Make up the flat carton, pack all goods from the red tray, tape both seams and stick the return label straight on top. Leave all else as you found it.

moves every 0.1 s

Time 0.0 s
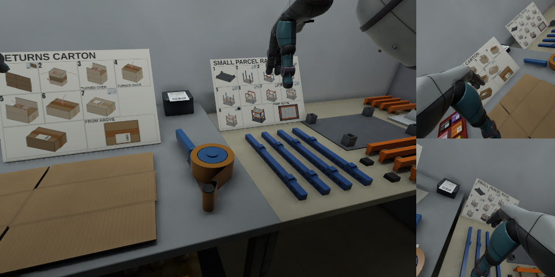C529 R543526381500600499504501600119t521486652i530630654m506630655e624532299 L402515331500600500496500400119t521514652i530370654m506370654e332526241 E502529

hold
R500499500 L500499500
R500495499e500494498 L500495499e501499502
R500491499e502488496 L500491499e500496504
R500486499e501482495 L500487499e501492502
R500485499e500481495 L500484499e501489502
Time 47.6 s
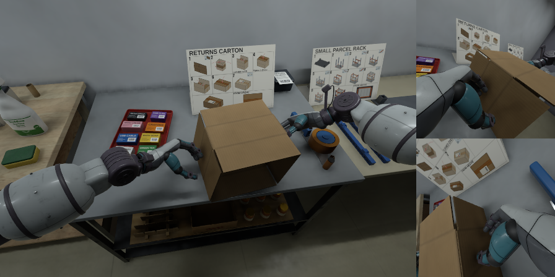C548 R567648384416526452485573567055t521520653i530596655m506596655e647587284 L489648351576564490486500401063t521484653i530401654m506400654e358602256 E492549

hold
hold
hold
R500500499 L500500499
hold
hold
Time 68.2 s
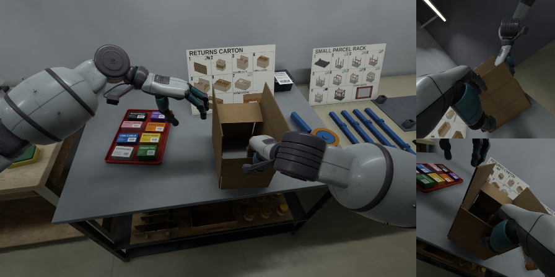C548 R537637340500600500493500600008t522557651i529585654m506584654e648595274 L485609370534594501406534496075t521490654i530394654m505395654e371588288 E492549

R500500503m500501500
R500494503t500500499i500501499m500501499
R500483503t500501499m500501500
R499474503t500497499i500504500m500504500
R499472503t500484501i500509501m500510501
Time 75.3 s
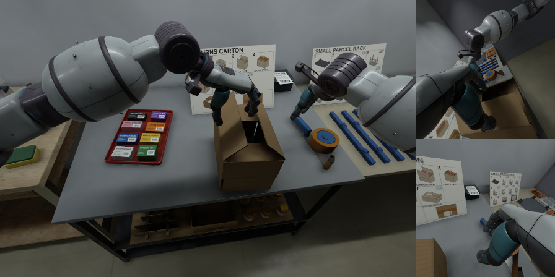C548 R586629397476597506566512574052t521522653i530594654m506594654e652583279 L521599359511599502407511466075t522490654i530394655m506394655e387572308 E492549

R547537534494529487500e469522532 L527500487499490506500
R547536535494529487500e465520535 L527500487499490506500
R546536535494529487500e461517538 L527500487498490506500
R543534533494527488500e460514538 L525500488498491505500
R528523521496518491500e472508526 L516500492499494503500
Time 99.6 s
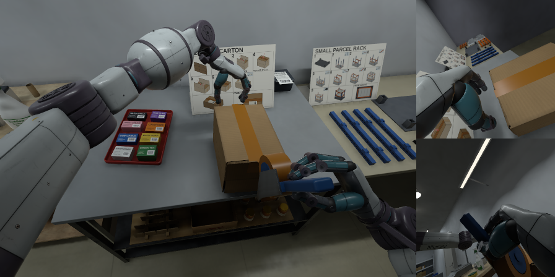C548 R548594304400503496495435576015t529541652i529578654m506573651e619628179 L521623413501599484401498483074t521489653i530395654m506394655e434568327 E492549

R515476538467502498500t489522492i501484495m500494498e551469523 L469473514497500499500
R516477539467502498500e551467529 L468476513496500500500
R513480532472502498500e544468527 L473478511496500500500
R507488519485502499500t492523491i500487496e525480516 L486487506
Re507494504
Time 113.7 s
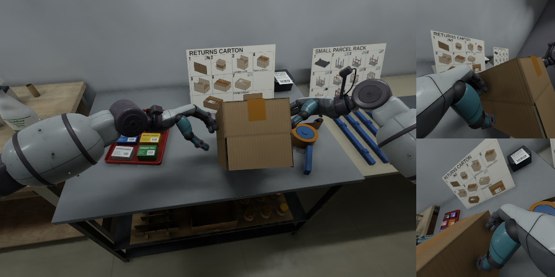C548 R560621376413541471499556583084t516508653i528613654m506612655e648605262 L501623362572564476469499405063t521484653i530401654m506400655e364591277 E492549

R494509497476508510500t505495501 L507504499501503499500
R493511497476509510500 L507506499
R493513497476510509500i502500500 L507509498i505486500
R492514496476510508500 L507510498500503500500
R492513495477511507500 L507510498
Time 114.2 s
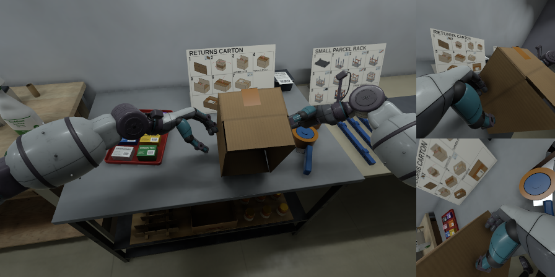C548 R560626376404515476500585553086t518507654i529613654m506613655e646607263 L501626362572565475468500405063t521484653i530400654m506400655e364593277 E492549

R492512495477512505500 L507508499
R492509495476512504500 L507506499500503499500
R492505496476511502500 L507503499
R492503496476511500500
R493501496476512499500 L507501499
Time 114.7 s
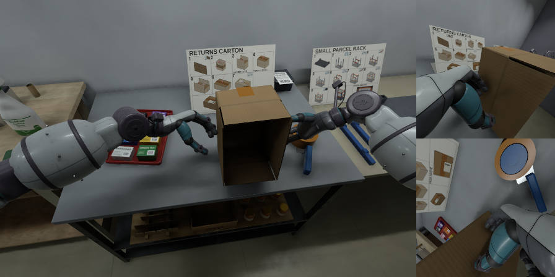C548 R560629375400504494503599514088t520505654i530612654m506612654e647605263 L500629363572565475467500405064t521484653i530399654m506400655e365594276 E492549

R493500496476512498500
R492501496476512498500 L507502498i504490501
R492503497476512497500 L508505498i504492501
R492506497476511495500 L508508498500504499500i505494501
R492508498477511493500 L508510497i505496500
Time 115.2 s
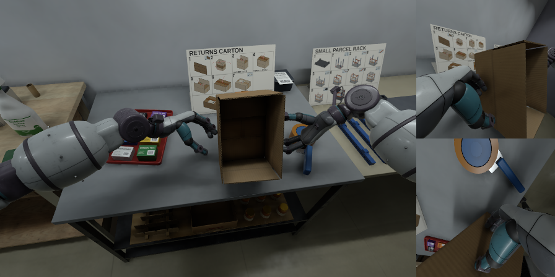C548 R560631374401511512508596472088t520504654i530613654m506612654e649600266 L500631363572564475468500405066t521484653i529395655m506400655e365595276 E492549

R491510499477511492500 L508511497i505496500
R491512499476511492500 L508513498i506496500
R491513499476510491500 L507514499501504500500
R491515500476509490500 L507516499i505494500e507506504
R491517501477509490500 L507519498e507507503
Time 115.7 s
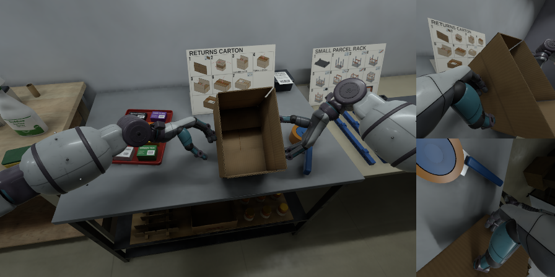C548 R560637374408533520513574434087t523505654i530613654m507612654e646598275 L500638363572565474466500406062t521484653i530402654m506400655e367597276 E492549

R492520501476508489500 L507522498500503499500
R492521501477507489500 L507523498i504490501
R492517502483505491500 L507518499i504489501
R491513501488503494500 L506513499
R491509500491502496500e495490516 L507509498i504488501
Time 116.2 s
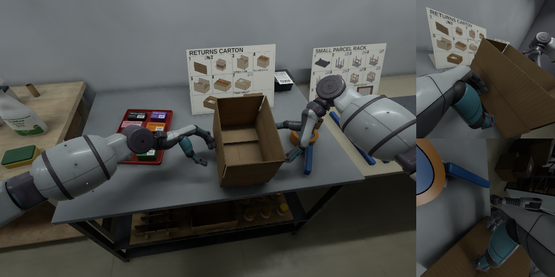C548 R560647374417554514515546413087t525505654i530613654m508613654e639599285 L500648364572564473465500406062t521484653i531403654m506400655e369601275 E492549

R491509500492501497500e502475519 L507509497
R490509501493501497500e506462524 L508508497i504487501
R492510500493501497500e506460524 L508509497i503487501
R494506500495501498500e503473516 Li504486501
Li504485500
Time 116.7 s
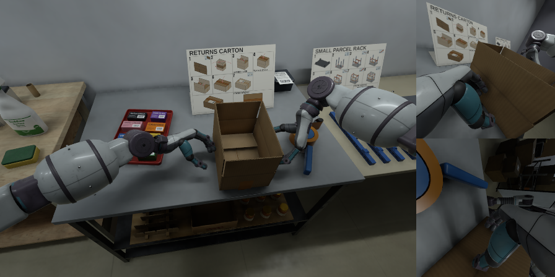C548 R560651374421561509516534407087t526506654i530613654m508613654e642584294 L500653363572564473466500406062t521484653i530402655m506400655e370603274 E492549

L508498498
hold
R493502499 L508500498
R493506500 L508503498
R493509500 L508507498
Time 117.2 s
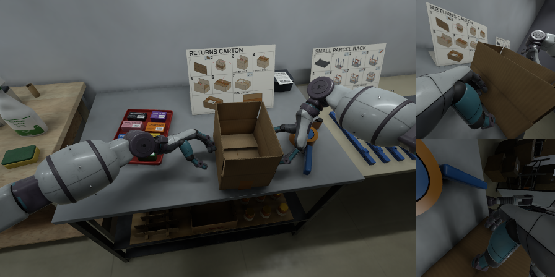C548 R560652375421561509515534407087t527506654i530613654m508612654e641584295 L500653364572565474466500406063t521484653i530400655m506400655e370603274 E492549

R492511499 L507509498
R492513499500500500500 L508510498
R493515499 L509511498
R495514500 L506513497i503488500
R504508501 L497509497
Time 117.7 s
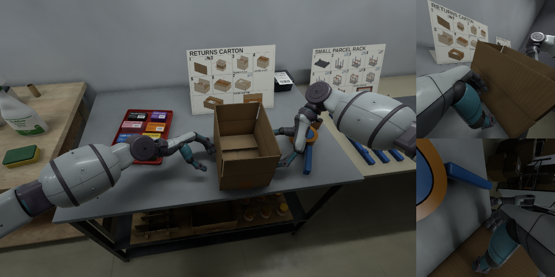C548 R561656375421561509515534407091t524501654i530613654m507612654e641586295 L499657364572564474466501406063t521484653i531400654m506400655e371606273 E492549

R515501502501499501500t498504500i500499501 L488502497i502488500
R522495503505497502500t498505500m499500500 L481494498i500493500e489492495
R523490503510495504500t499499500i500501500m499500500 L479488498i497507500e487489494
R519486504520491508500 L483484498i497511500e488488496
R515483506528488512500 L488480499500501500500i498510500
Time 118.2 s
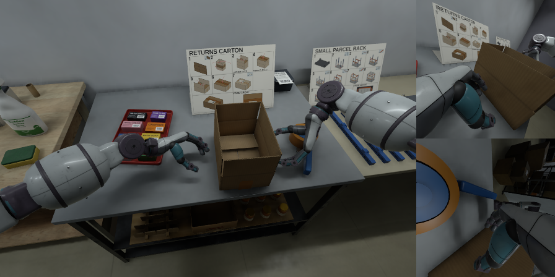C548 R569653376416553512519548415090t521503654i530613655m505613654e646583290 L491654363572564473464500407066t521484653i531396655m506400655e366603270 E492549

R513482506533485515500 L491478500
R512481508535484516500 L494477500
R511480509536484516500 L495476499
R510480509537484516500e515494477 L493477500
R510480509537483514500 L493477500500499501500
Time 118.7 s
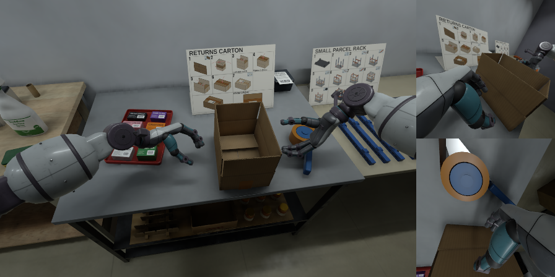C548 R574642380403521509517592464091t521502654i530614655m505613654e655579277 L487643362571565472463500407063t521484653i530400655m506400655e362597269 E492549

R511481508536483511500 L494477500500498502500
R510481506535482506500m501500500 L495477499500497504500e489480502
R509482504535482501500 L494478500501495506500e489477503
R509481502536482496500 L495478499501494508500
R508482499536483492500 L496480498501492510500
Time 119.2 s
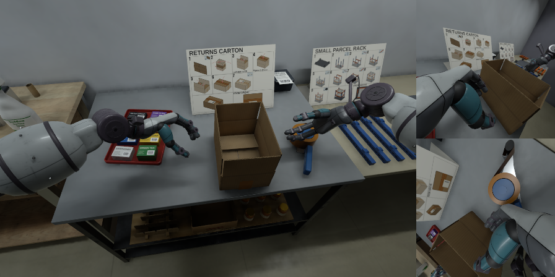C548 R579632382402515485510595530091t521502654i530614655m506613654e658578270 L484632362567571478470498405063t521484653i530400655m506400655e356587270 E492549

R508482496535483488500 L497479498502491512500
R507482494535484486500 L497480498502490513500
R507482494536484485500 L497479499502489514500
R506483493536484484500 L497480500503489514500
R506483493536484484500 L497479500503489514500
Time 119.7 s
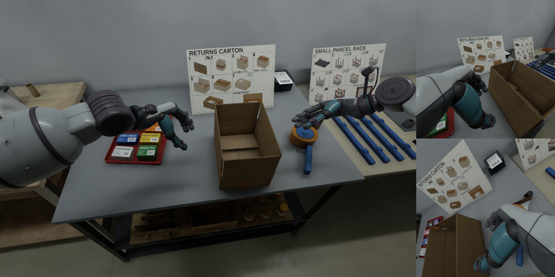C548 R583625379417551478511554583091t521502654i530614655m506613654e665566261 L482622362553585492489497401063t521484653i530400655m506400655e356582273 E492549

R506483492536484485500 L497481499502489514500e507489518
R506484491536484486500 L498480499502490514500
R506485492532485487500 L498482499502491513500
R504491495520491492500 L499489500501494508500
L500497500
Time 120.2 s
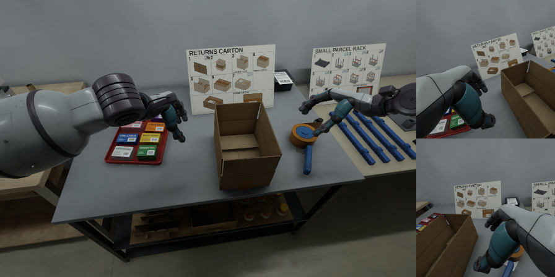C548 R587618377436577496494500600091t521502654i530614655m506613654e671549252 L480613363535593503506501400063t521484653i530400655m506400655e359578281 E492549

L500502500
R499501501
hold
hold
R500500499 L501499499
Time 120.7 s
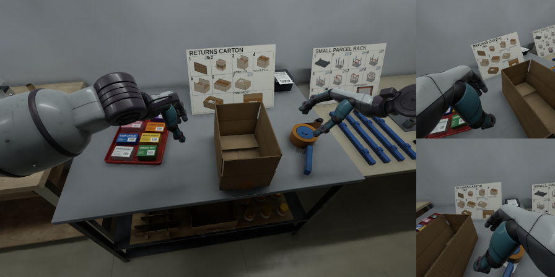C548 R587619376436577496494500600091t521502654i530614655m506613654e671549252 L480613362535594502506500400063t521484653i530400655m506400655e360578281 E492549

R500500499
hold
hold
hold
Lt500504501i499495501m500507497
Lt500513501i496486501m500523485
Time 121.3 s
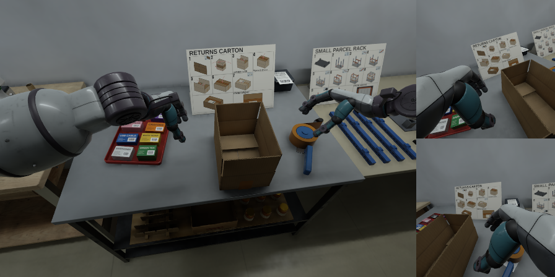C548 R587619376436576496494500600091t521502654i530614655m506613654e671549252 L480613362535594502506500400064t521485654i530399655m506402654e360578281 E492549

Lt500521500i493476499m501538464
Lt501521498i494478497m502535449
Lt500517497i496486497m502519459
Lm501506478
Lm501501492
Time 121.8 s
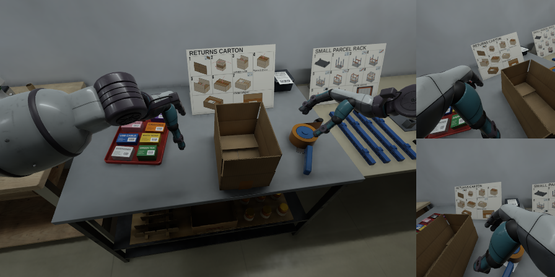C548 R587619376436576496494500600091t521502654i530614655m506613654e671549252 L480613362535594502506500400084t521513652i522370653m508446596e360578281 E492549

hold
L498502502500503501500t500493502i499502501
L488509509502514503500t500489502i499505502
L478518516504525505500t501487501i500508502
L471522520505531505500t500488500i500510501
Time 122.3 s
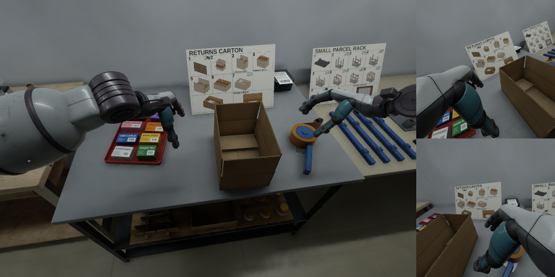C548 R587619376436576496494500600091t521502654i530614655m506613654e671549252 L476617365530595499488503401071t521503654i521377655m509446593e357576279 E492549

L471522520505532505500t500492500i500509500e487483491
R500500500 L472520520505531505500t500498500i500507499e491478498
L474519519505529505500t500497500i500498500e496482502
L475517518505528504500t500488500i500506501m500500497
L476519517504528504500t500499500i500502500m500500499
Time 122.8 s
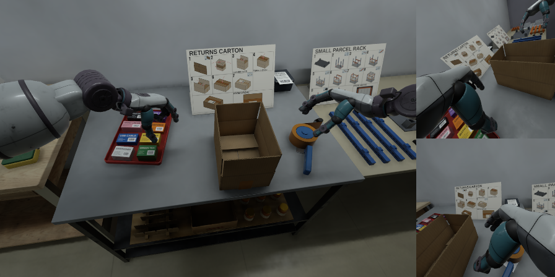C548 R587619376436576496494500600091t521502654i530614655m506613654e671549252 L462627375519598494438507421056t521492654i521386656m509446592e353568278 E492549

L475520518504529504500i500501499
L474520519505530505500i500499499m500500501
L474521519505530506500t500494500i500504500m500500499
L474521518505531506500t500501500i500500499m500500501
L473521518505532506500i500500499
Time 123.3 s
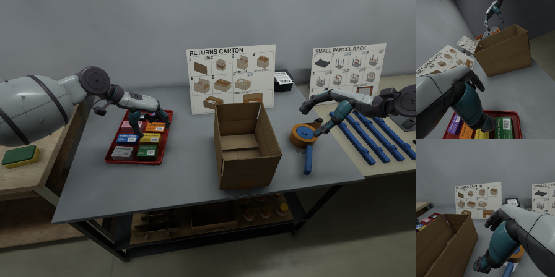C548 R587619376436577496494500600091t521502654i530614655m506613654e671549252 L448638384508600496407506464052t522491654i521390655m509446592e361573285 E492549

L472522519505533507500i500499500e525504527
L477519516504527506500
L488510509502515504500
hold
hold
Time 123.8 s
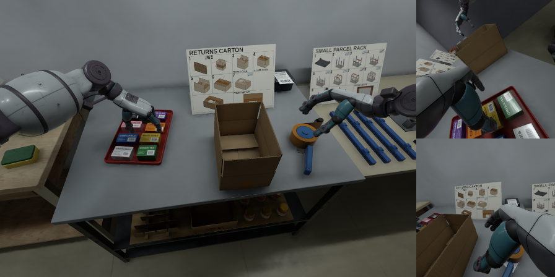C548 R587618376436576496494500600091t521502654i530614655m506613654e671548251 L439644390501600500400501500057t521495654i521389655m509446593e369575292 E492549

hold
hold
hold
L499501501
hold
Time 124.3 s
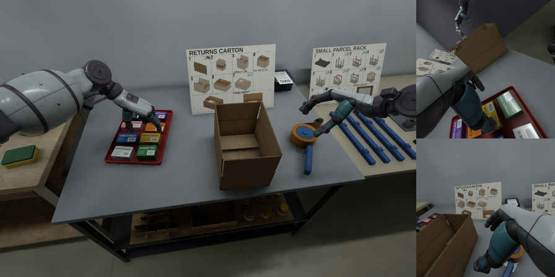C548 R587618376436576496494500600091t521502654i530614655m506613654e671548251 L439644390500600500400500499057t521495654i521389655m509446593e369575293 E492549

hold
L500500500
hold
L500501499
L501508488
L501517475
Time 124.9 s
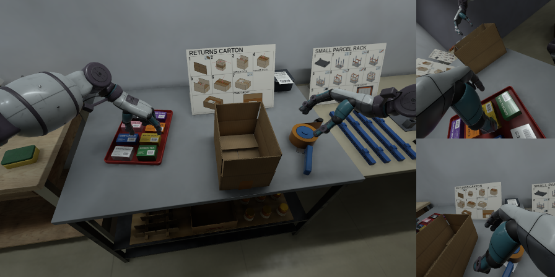C548 R587619376436576496494500600091t521502654i530614655m506613654e671548251 L439647387500600500400500499057t521495654i521389655m509446593e368575292 E492549

L501523471
L500522477500499500500
L501521488e496506492
L500521495e501505497
L500518500
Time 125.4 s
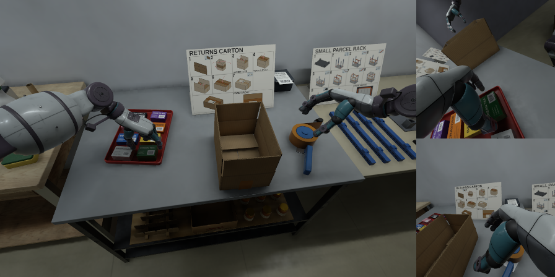C548 R587619376436576496494500600091t521502654i530614655m506613654e671549252 L439658379500600500400500498057t521495654i521389655m509446593e364580286 E492549

L500515500
L500509500
hold
hold
hold
hold
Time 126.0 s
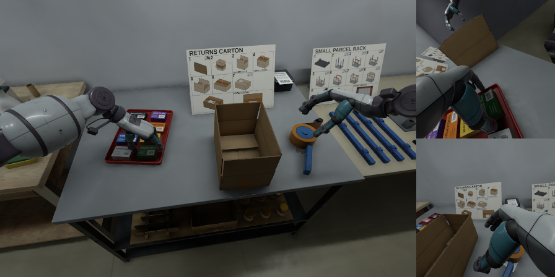C548 R587619376436576496494500600091t521502654i530614655m506613654e671549252 L439661379500600500400500498057t521495654i521389655m509446593e365582286 E492549

hold
L500500500498500500500t500498500i500503500
L500502501496500500500t500496500i500505500
L500506501496500500500
L500509500t500497500i500505500
L499507500t500497500i500505500
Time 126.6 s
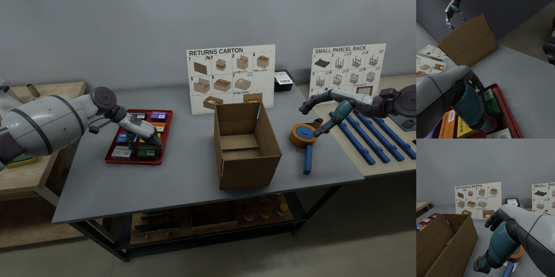C548 R587619376436576496494500600091t521502654i530614655m506613654e671549252 L439663379500600495400500498050t522491654i521395655m509446593e367583287 E492549

Lt500497500i500505500
Lt500497500i500505500
Lt500497500i500505500
Li500503500m500500499
Lt500492500i501507500m500500497
Lt501486499i502513499m500501496
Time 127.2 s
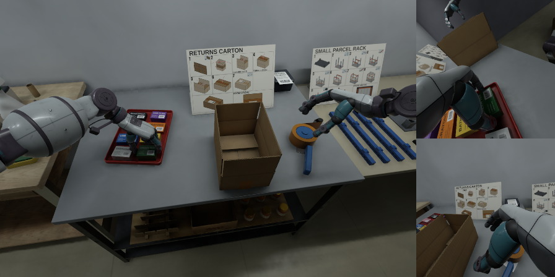C548 R587619376436576496494500600091t521502654i530614655m506613654e671549252 L439664379500600495400500498045t522489654i521400655m509446592e368583287 E492549

Lm500500496
Lt500485499i501515498m500500496
L500499499t500485499i501516498m500500496
Lm500500496
Lm500500496
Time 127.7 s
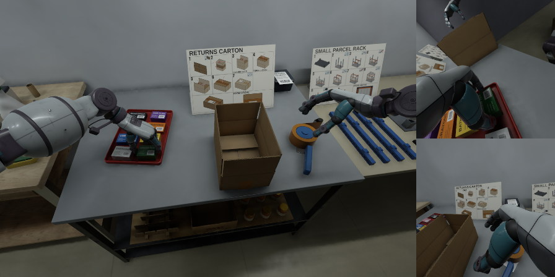C548 R587619376436576496494500600091t521502654i530614655m506613654e671549252 L439663379500600495400500498043t522487653i521401655m509446585e367583287 E492549

hold
Lm500500496
L500496500
L500489500
L501478500m500498498
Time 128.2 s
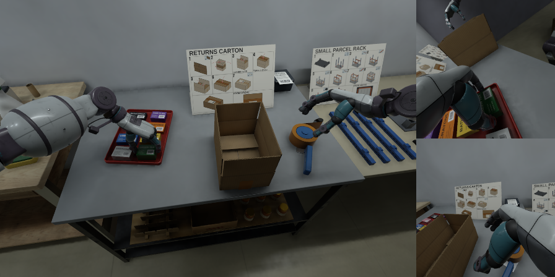C548 R587619376436576496494500600091t521502654i530614655m506613654e671549252 L439662379500600495400500498043t522487653i521401655m509446580e367582287 E492549

L504466500500499500500e492484500
L515456500500494500500e490479500
L533450500500485500500e491478501
L549449498499478500500e494478503
L558448498499475500500e498477508
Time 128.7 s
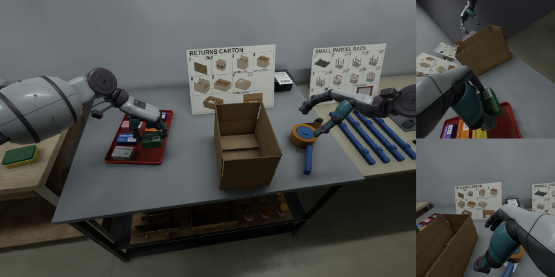C548 R587619376436576496494500600091t521502654i530614655m506613654e671549252 L451640379500600495402499480044t522487653i521401655m509444578e363572288 E492549

L562449499500473500500e503476514
L562452499500473500500e509477518
L562456498500473500500e516487521
L563461498500472499500e525498524
L566470498500471499500
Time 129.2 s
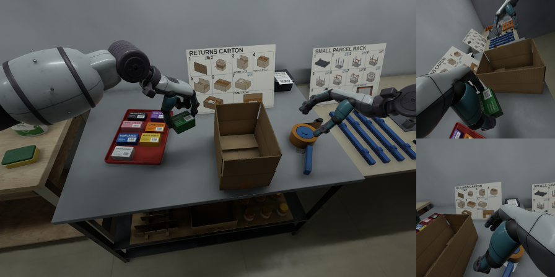C548 R587619376436576496494500600091t521502654i530614655m506613654e671549252 L482617378501600494422497437044t521487653i521401655m509444578e369564297 E492549

L569474499500470500500
L572482499500468501500
L575490498500467501500e565501542
L576495498500467501500e575501541
L574500498500467501500e583503537
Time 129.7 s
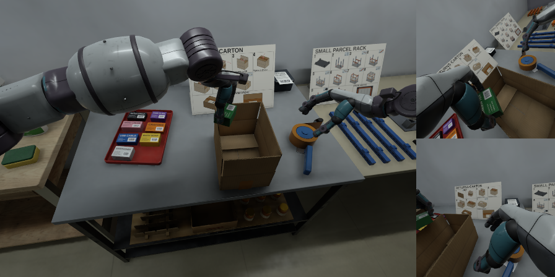C548 R587619376436576496494500600091t521502654i530614655m506613654e671549252 L518608377504600493467495406044t521487653i521401655m509444578e398564317 E492549

L568508498500470502500e583507530
L555519498500475502500e571512519
L539532499501482502500e553517509
L521546500501490501500e531523500
L509557499e515529495
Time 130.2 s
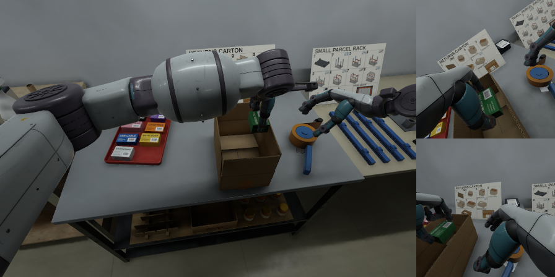C548 R587619376436576496494500600091t521502654i530614655m506613654e670549252 L543620377505600495505495400044t522487653i521401655m509444578e428571325 E492549

L501563499500499500500e505531492
L499563500e503531490
L499562500e503530489
L500557500e504527490
L499547499e504522491
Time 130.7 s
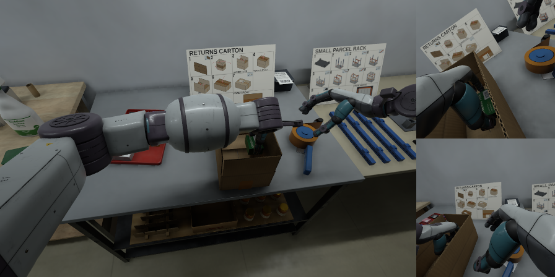C548 R587619376436577496494500600091t521502654i530614655m506613654e671549252 L544650376505600495506494400044t521487653i521401655m509444578e431585321 E492549

L499536499e503517493
L499527500e503513494
L499522499e503511496
L500511500
L500503500
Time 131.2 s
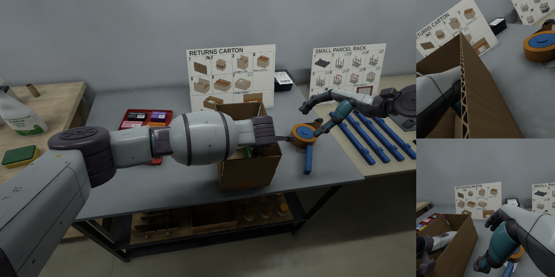C548 R587619376436576496494500600091t521502654i530614655m506613654e671549251 L544663376505600495506495400044t521487653i521401655m509444578e432591318 E492549

L500500500
hold
Lt500491499i501509499
Lt500498500i500502500
L500499500t500501500i500499500
L500498500
L500498500i500499500
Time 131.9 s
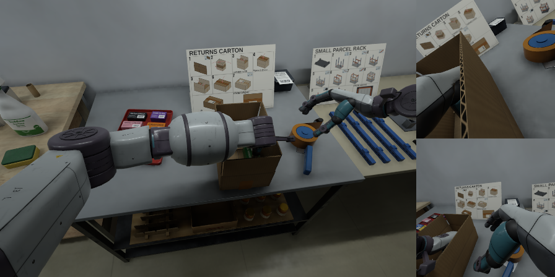C548 R587619376436576496494500600091t521502654i530614655m506613654e671549252 L544663376505600495506495400047t521489653i521399655m509444578e432591318 E492549

Lt500501500
L500494500t500504500i500496500
L500481500t500508500i500490500m500501506
L500464500t500506500i501492500m500500507e497483507
L500447500t500501500m500500507e496474511
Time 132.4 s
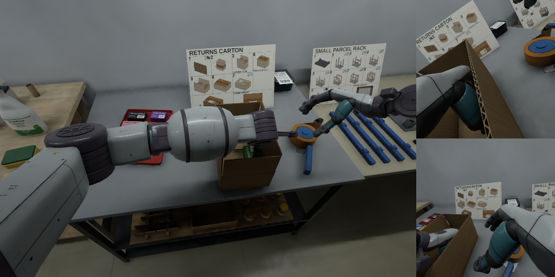C548 R587619376436576496494500600091t521502654i530614655m506613654e671549251 L544655376505600495506495400058t521496653i521390655m509445583e431588319 E492549

L500435500t500498500m500500507e495468512
L498430500i500501500m500501506e495466512
L492432501500502501500m500501505e490465510
L480443502500506501500e476469505
L464458504500512500500e458476498
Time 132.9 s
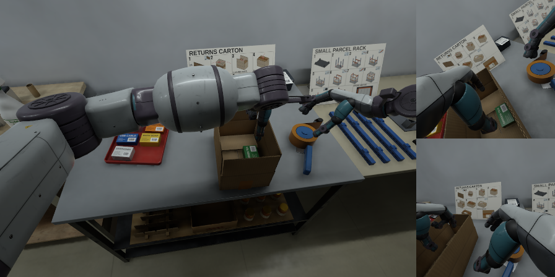C548 R587619376435576496494500600091t521502654i530614655m506613654e671549252 L540623377505600496503496400055t521494653i521391655m509446592e425572324 E492549

L445475507499517500500m500500501e437483487
L430488508500521500500e424488477
R499499500 L421496509500524500500e418490467
L418502508500527500500e420492460
L419506509500528499500e427492457
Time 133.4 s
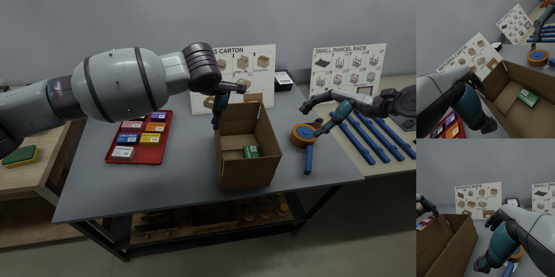C548 R588619376436576496494500600091t521502654i530614655m506613654e671549251 L507616380502600496466497406055t521494653i521391655m509446593e390565312 E492549

L422511508500528499500e437494457
L425515508500527499500e448495460
L429517509501527499500e459491466
L433520508501526499500e469495471
L436522508500526500500
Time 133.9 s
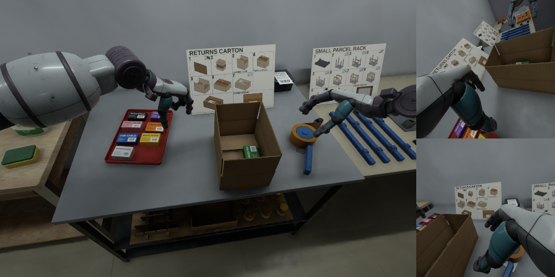C548 R587619376436576496494500600091t521502654i530614655m506613654e671549252 L470623384501600497426499433055t521494653i521391655m509446593e365561294 E492549

L438524507500526500500
L439525507500526500500
L437525507500526500500
L433526507500528500500e501513497
L429528507500530500500e506511503
